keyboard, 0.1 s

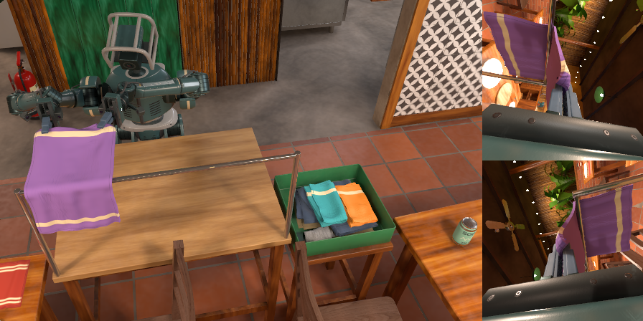R -612 946 1106, 23 -3 -97, 0 100 -3, 5. L -441 949 1140, -19 -2 -98, -1 -100 2, 4. Base. Camera 2242, 1 69 72, 100 -1 0

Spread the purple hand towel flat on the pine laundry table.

R> d1 r20 w9 i1 x5 L> d2 r20 w8 i1 x3
